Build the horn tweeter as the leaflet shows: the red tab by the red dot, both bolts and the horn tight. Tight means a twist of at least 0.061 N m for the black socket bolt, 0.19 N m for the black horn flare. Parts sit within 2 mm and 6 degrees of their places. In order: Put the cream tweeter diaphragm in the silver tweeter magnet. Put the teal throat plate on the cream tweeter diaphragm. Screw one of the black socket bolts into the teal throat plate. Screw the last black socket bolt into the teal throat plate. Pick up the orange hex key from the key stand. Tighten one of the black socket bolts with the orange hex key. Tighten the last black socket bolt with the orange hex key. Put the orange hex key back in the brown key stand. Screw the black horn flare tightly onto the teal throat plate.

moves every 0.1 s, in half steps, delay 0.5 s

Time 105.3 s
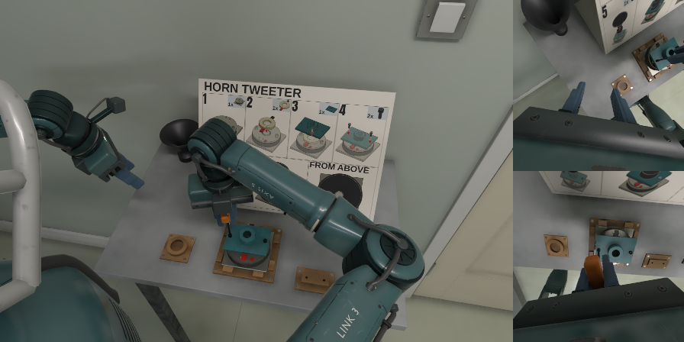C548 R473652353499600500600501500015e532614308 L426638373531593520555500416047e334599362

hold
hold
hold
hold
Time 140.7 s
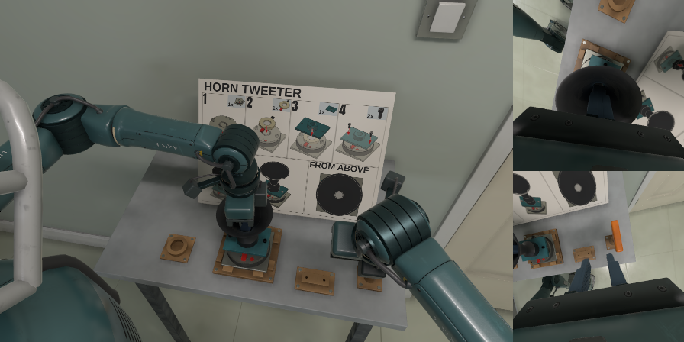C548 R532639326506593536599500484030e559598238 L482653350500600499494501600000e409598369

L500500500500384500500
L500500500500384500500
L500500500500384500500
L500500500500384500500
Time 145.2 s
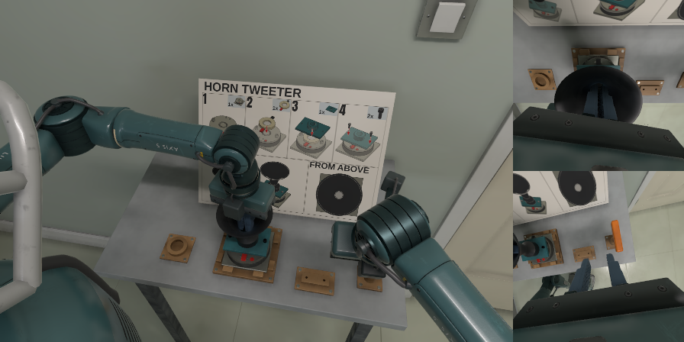C548 R532639326506593536599500484030e559598238 L482654350500600500580500440005e410599369

L498504500500614500500
L498504500500616500500
L500504502500616500500
L500504502500616500500
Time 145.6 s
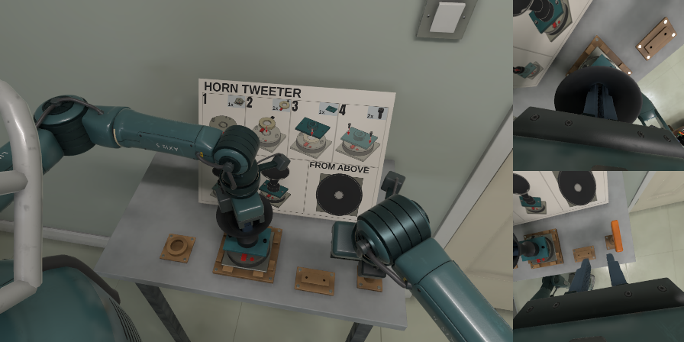C548 R532639326506593536599500484030e559598238 L482654350500600500510500400005e410599369

L500504502500616500500
L500504502500616500500
L500504502500616500500
L500504502500618500500
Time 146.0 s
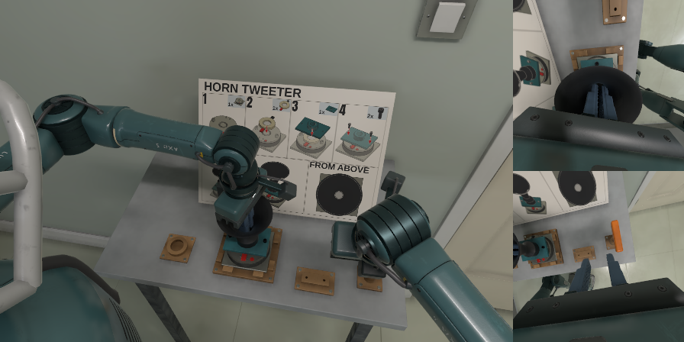C548 R532639326506593536599500484030e559598238 L482654350500600500434500425005e410598369

L500504502500616500500
L500504502500616500500
L500504502500616500500
L500504500500616500500
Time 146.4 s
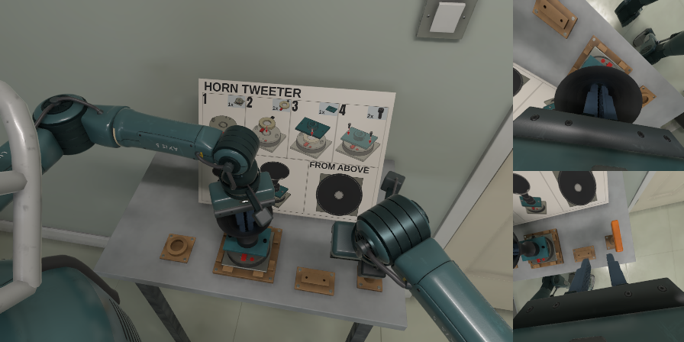C548 R532639326506593536599500484030e559598238 L482654350500600500400500498005e410598369

L500504500500614500500
L500504500500610500500
L500504500500570500500
L500504500500528500500
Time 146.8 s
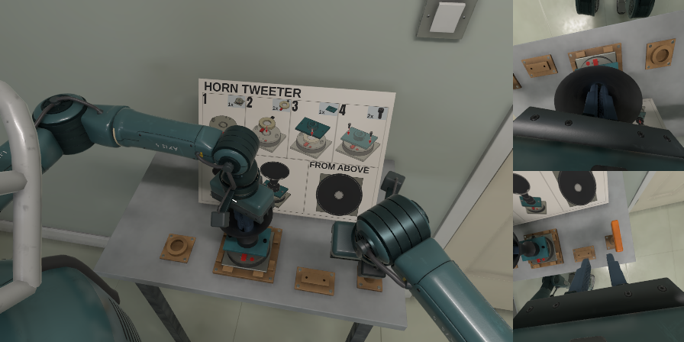C548 R532639326506593536599500484030e559598238 L482654350500600499431500573005e410598369

hold
L500504500500502500495
hold
hold
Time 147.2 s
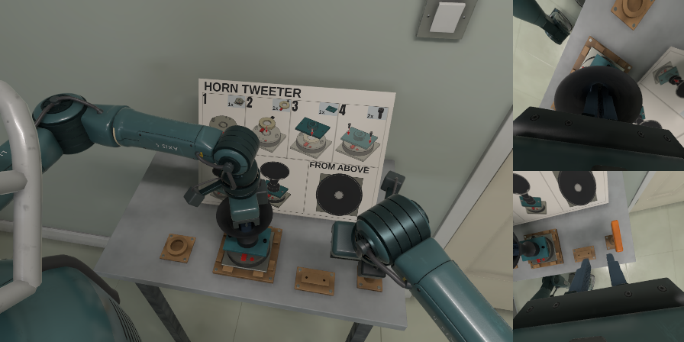C548 R532639326506593536599500484030e559598238 L482655350500600500501500600005e410598369

hold
hold
hold
L500494502
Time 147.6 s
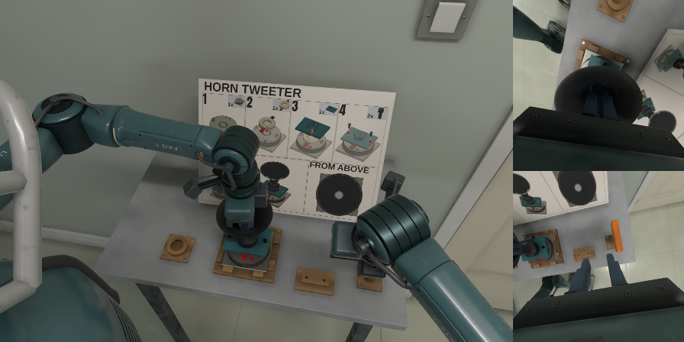C548 R532639326506593536599500484030e559598238 L482654351500600500507500600001e410598369

L500490500500492500500
L500490500500454500500
L500494500500412500500
L500496500500390500500
L500498500500386500500
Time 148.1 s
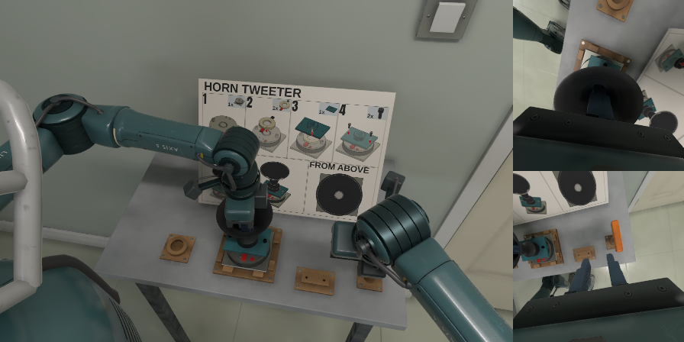C548 R532639326506593536599500484030e559598238 L482655350500600500507500600000e410598369

L500500500500384500500
L500502500500384500500
L500502500500384500500
L500500500500384500500
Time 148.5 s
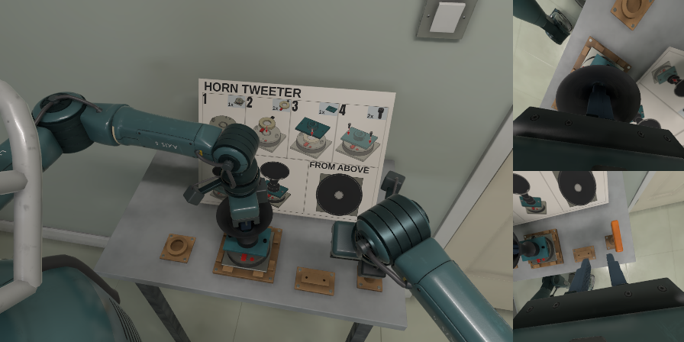C548 R532639326506593536599500484030e559598238 L482653350500600500466500594000e410597369

L500500500500384500500
L500500500500384500500
L500502500500384500500
L500504500500392500500
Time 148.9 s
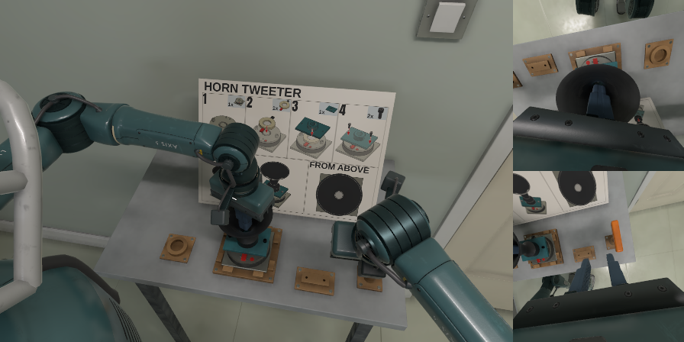C548 R532639326506593536599500484030e559598238 L482653351500600500408500539000e410597369

L500508500500432500500
L500510500500472500500
hold
hold
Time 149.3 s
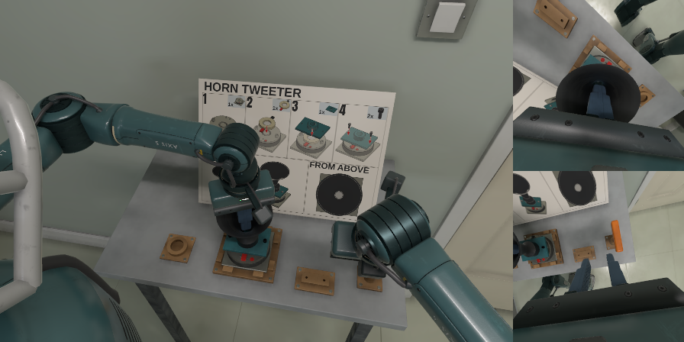C548 R532639326506593536599500484030e559598238 L482653351500600499410499457000e410597369

hold
L500500500500504500514
L500500500500514500512
L500500500500544498500
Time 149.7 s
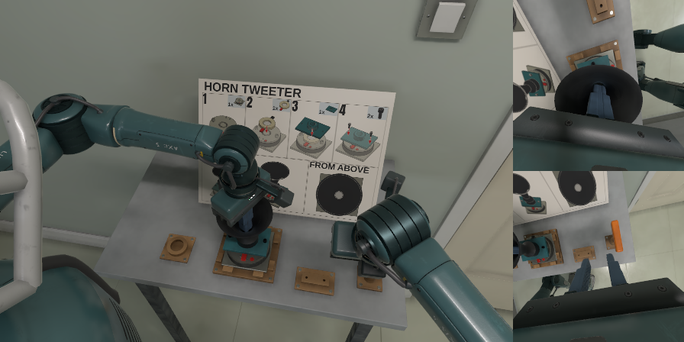C548 R532639326506593536599500484030e559598238 L482655350500600499435499424000e410598369

L500500500500576498500
L500500500500594500500
L500500500500594500500
L500500498500574500500
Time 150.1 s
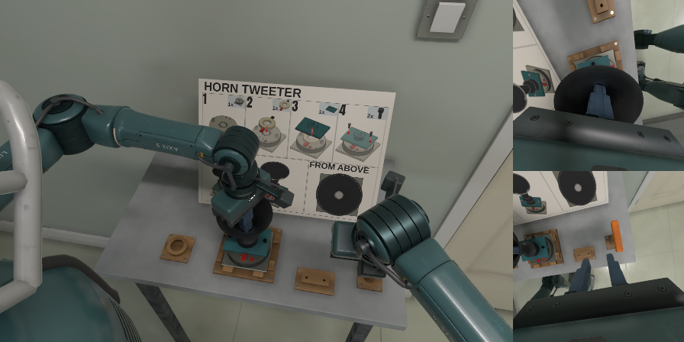C548 R532639326506593536599500484030e559598238 L482655351500600499433499426001e410598369

L500500498500554500500
L500500498500542500500
L500500498500540500500
L500500498500540500500
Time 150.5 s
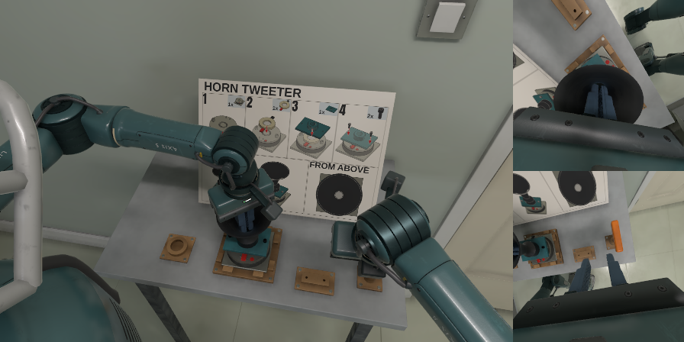C548 R532639326506593536599500484030e559598238 L482655351500600499404500471004e409598369

L500500498500540500500
L500500498500540500500
L498500498500540500500
L498500500500540500500
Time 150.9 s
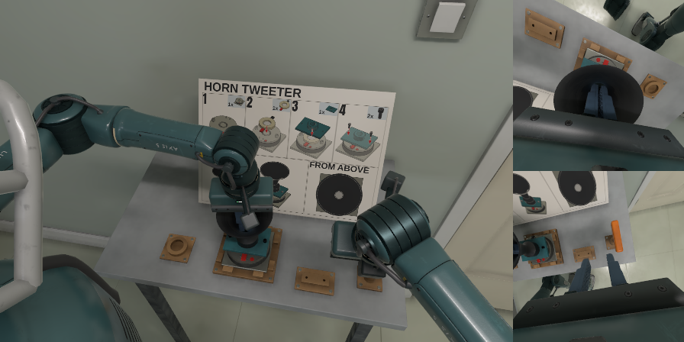C548 R532639326506593536599500484030e559598238 L482655351500600499400500510004e409598369

L498500500500542500500
L498500500500542500500
L498500500500538500500
L500500500500500500500
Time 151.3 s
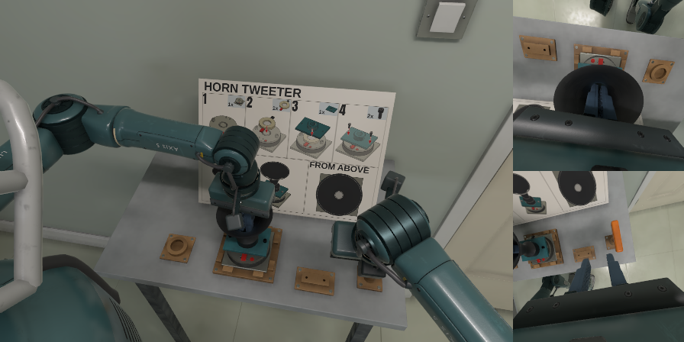C548 R532639326506593536599500484030e559598238 L482655351500600499408500538004e410598369

hold
hold
hold
hold
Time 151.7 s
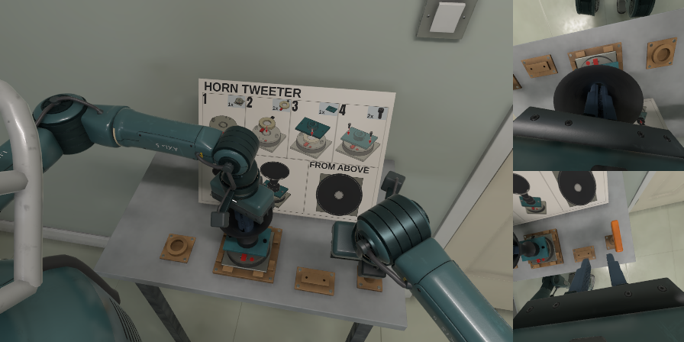C548 R532639326506593536599500484030e559598238 L482655351500600499422501563004e409598369

hold
L500500500500508500500
L500500500500516500500
L500500500500514500500
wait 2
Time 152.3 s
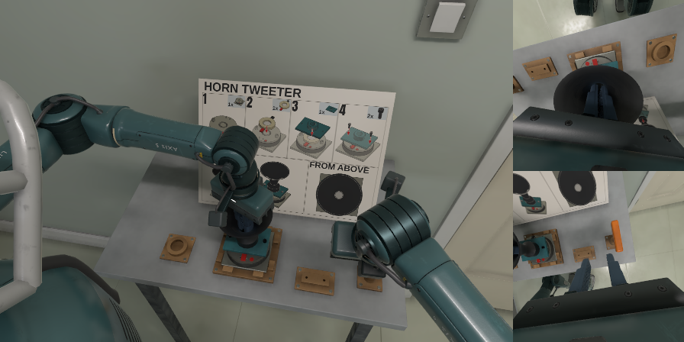C548 R532639326506593536599500484030e559598238 L482655351500600499421501561004e409598369

L500500500500502500495
hold
hold
hold
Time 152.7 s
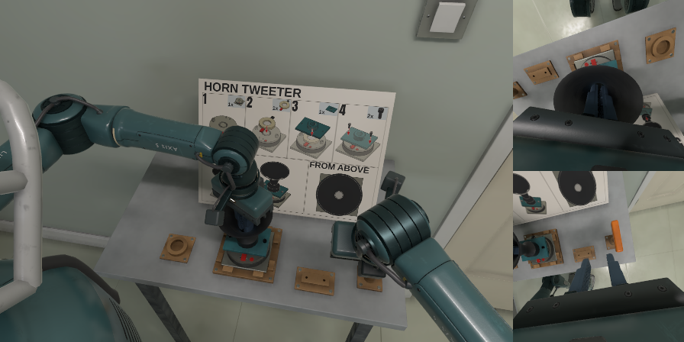C548 R532639326506593536599500484030e559598238 L482655351500600499425501566004e409598369

hold
hold
L500488500
L500474500
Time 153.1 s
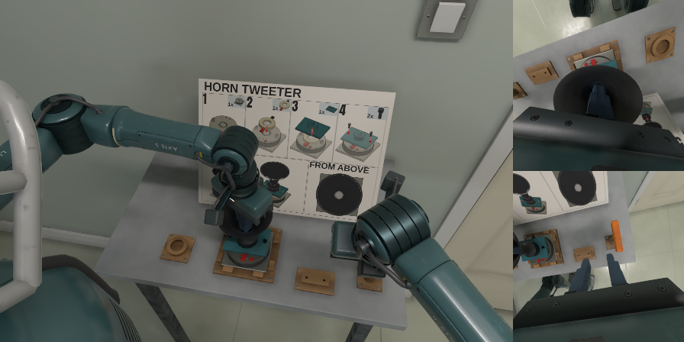C548 R532639326506593536599500484030e559598238 L482655351500600499426501567000e409598369

L500452500
L500436500500498500500
L494432504500490500500
L483438507500478498540
L467458513502454494540
L452476518503430492540
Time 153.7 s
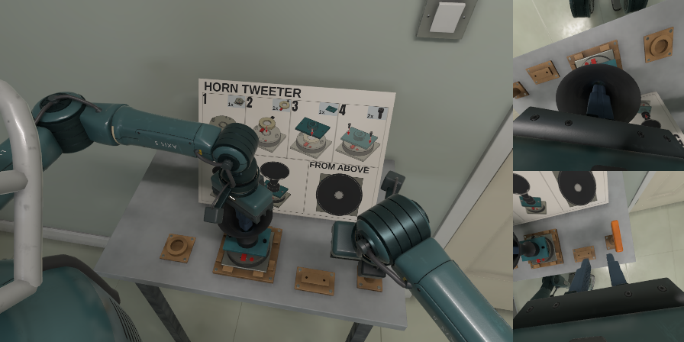C548 R532639326506593536599500484030e559598238 L482651351500600499426501567000e409595369

L442490522503416490540
L438496523501410488540
L436500525499404486540
L434500525497404484540
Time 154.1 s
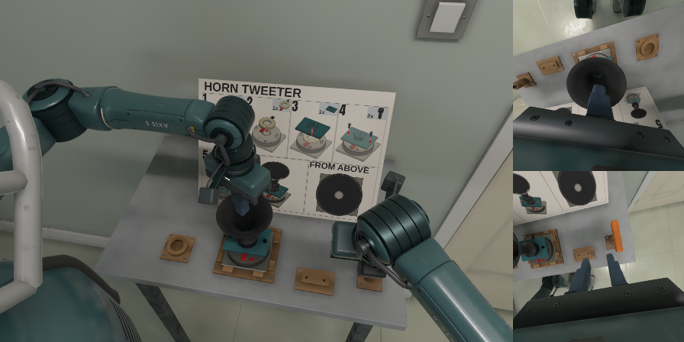C548 R532639326506593536599500484030e559598238 L480638351502600500419502558005e405589370

L436500525495406484534
L434500525493404483500
L434500525491404481500
L434500525490406479500e408506491
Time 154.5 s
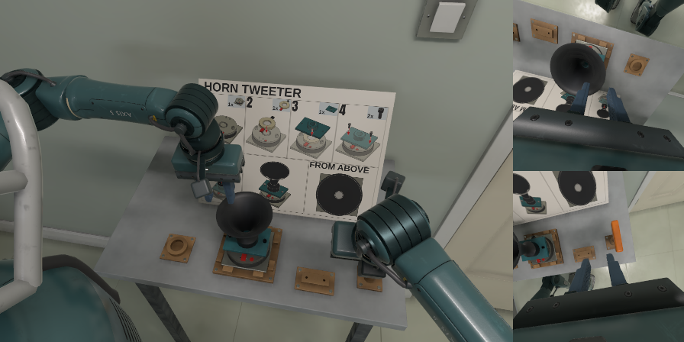C548 R532639326506593536599500484030e559598238 L468636356508600505400508501041e389588374

L434500525490406479500e411502485
L434500525488406479500
L436498525486408477500
L434498525484408475500
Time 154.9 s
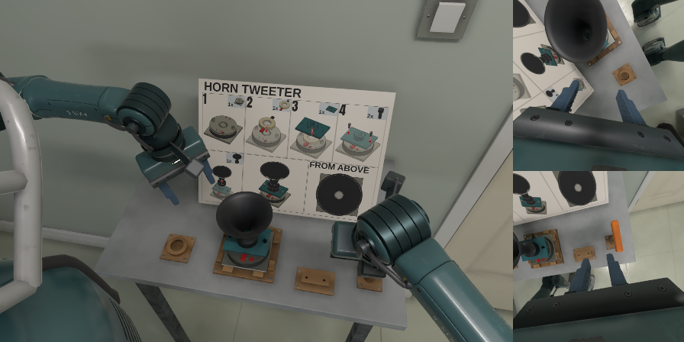C548 R532639326506593536599500484030e559598238 L454636361516598510424518437077e371590375

L436500523482414475500
L442500522484422477500
L457500517487440483500
L473498512491460487500
